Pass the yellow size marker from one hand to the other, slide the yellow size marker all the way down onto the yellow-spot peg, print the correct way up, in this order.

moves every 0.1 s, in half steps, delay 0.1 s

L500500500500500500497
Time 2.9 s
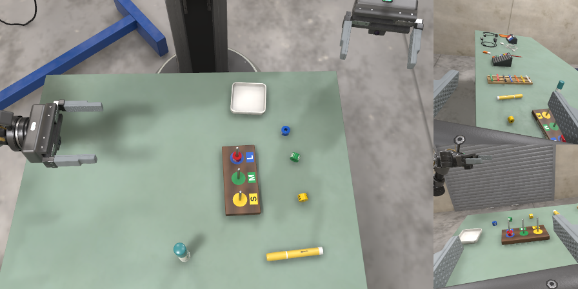C565 R440668334600507505505491401110e350656396 L572649359476511404403505524110e621680464

L498504496504500500500
L493512491508498501491
L487524479516494500500
L480538470524492499492
L475546463530490500500
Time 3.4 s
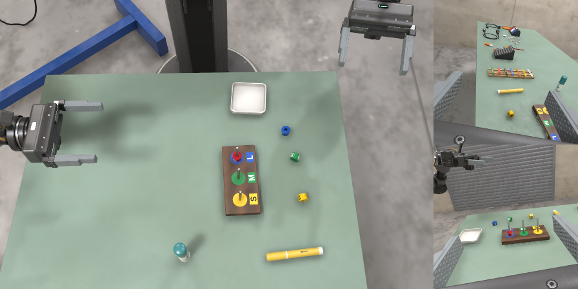C565 R440668334600507505505491401110e351656396 L570652356479519404403503522095e623677459

L473552461534490500492
L473552461536490499500
L475552461536490499493e488414385
L475552459538488499500e482408385
L475554461538488499492e471416395
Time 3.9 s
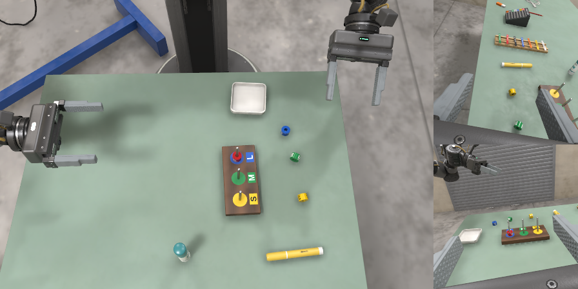C565 R440668334600507505505491401110e351656396 L563666345487548413401498513078e623660432

L473552463538490499500e460430406
L471552463538490499492e455432415
L471550463536488499500e450432422
L471550465536488499493e447438428
L471550465536490499500e437452433
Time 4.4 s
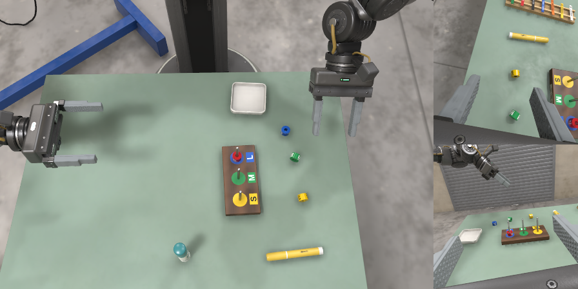C565 R440668334600507505505491401110e351656396 L556680335496574433400496502056e613641408

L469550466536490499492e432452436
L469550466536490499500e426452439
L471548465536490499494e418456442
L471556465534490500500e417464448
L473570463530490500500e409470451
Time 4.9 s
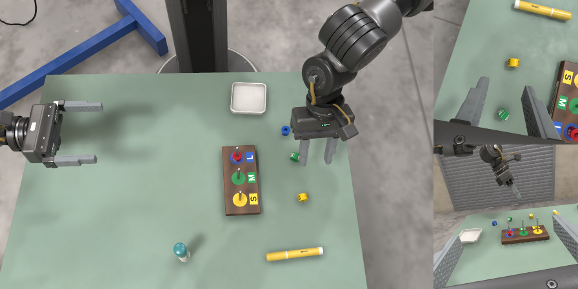C565 R440668334600507505505491401110e350656396 L548693325502592461400498491041e595629392

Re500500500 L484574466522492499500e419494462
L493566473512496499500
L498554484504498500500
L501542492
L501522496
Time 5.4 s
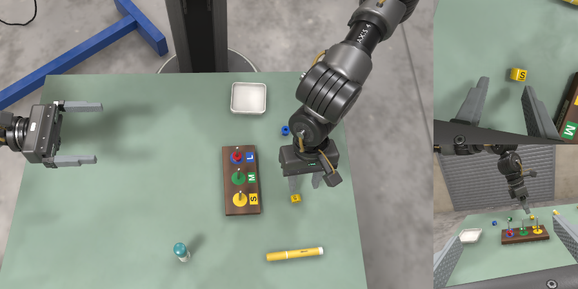C565 R440668334600507505505491401110e350656396 L545710318504597474401500486041e577629383

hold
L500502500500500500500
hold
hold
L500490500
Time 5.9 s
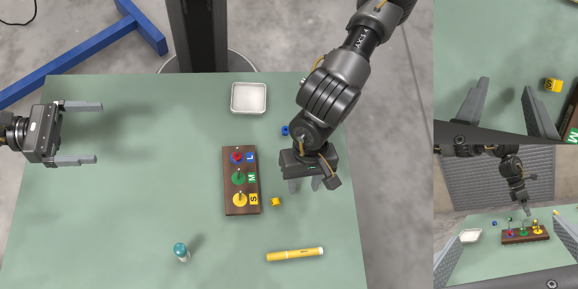C565 R440668334600507505505491401110e350656396 L545712318504597474401500486041e576631383

L496476500
L476470499
L445478497
L431494493
L436512490
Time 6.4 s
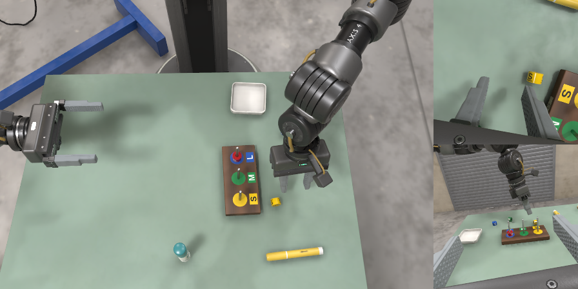C565 R440668334600507505505491401110e350656396 L537707317504597474401500486041e573628382

L457524491
L481526494
L498518496
hold
hold
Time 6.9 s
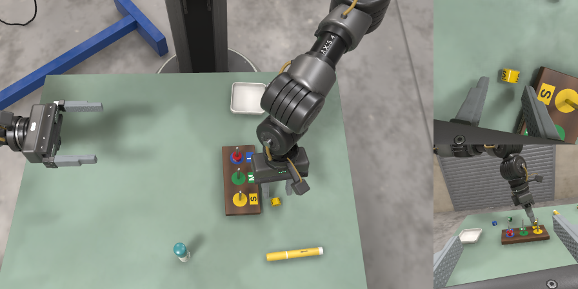C565 R440668334600507505505491401110e350656396 L530712315504597474401500486041e563631380

L498500500500500500495
L498506498
L498514496500498500500
L497518494
L497518494
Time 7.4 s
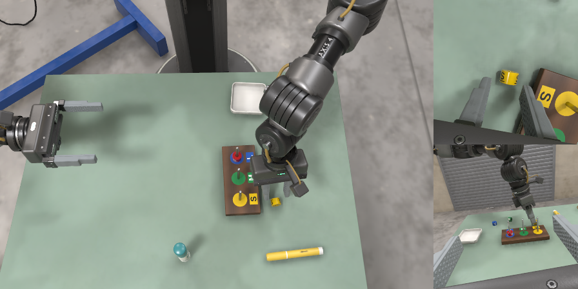C565 R440668334600507505505491401110e350656396 L530713315504597474401500485036e562632380

L500516496
L500512498
L500506498
hold
hold
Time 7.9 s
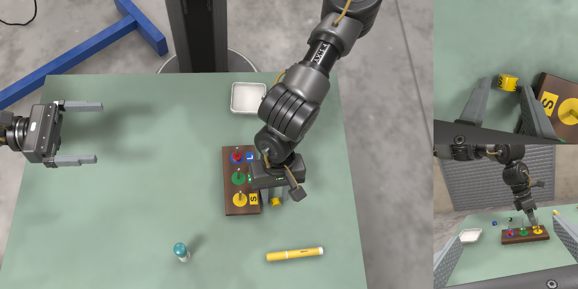C565 R440668334600507505505491401110e350656396 L529717314504597474401500485036e559634380

L500500500500500500496
hold
L500500502500500500496
L500500502500500500496
L500500500500500500496
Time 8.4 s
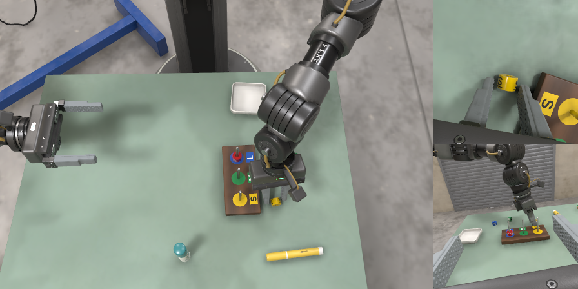C565 R440668334600507505505491401110e350656396 L529717314504597474401500485030e559634380

L500500500500500500496
L500500500500500500496
L502498500500500500496
L500498500500500500496
hold
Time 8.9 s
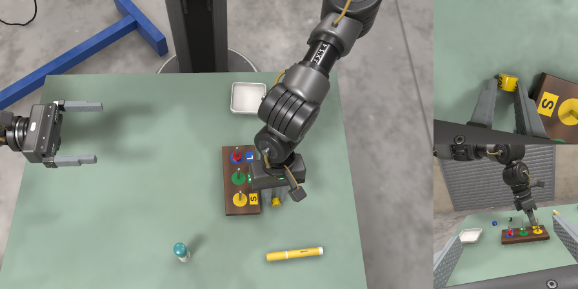C565 R440668334600507505505491401110e350656396 L529717314504597474401500485022e559634380

L500500500500500500496
hold
L500500502500500500505
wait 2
R510498499502502504500 L500484500
R520496498505504507492 L500466500498500500500
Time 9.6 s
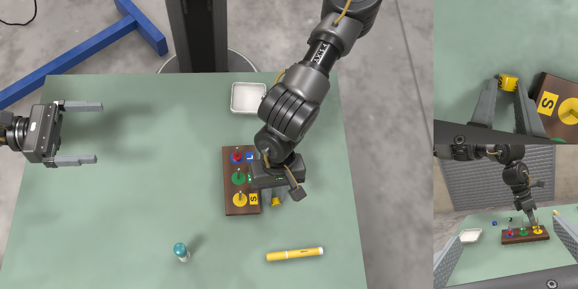C565 R440668334600507504505491401110e350656396 L529717314504597475401500485021e559634380

R536490498508506513500 L498440500490504503500
R550488494511508521485 L497428504484508504500
R560486493515510524500 L495438507476514505500
R565486492518512528493 L491456507470516506500
R567486492518512528500 L489468507467518506500
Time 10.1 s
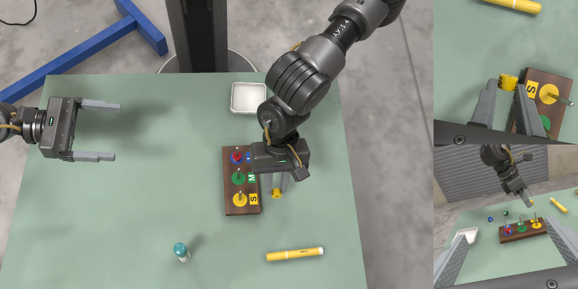C565 R452665332597523499499501400088e354655392 L528703315499592461400496492021e570627381

R565484492516512528493 L487468508465518506500
R566486494516512528500 L487468510465518508500
R564486494516512528493 L489468511467518508500
R566486494516512528500 L489468511467518506500
R565484492516512528493 L487468510467518506500e554514531
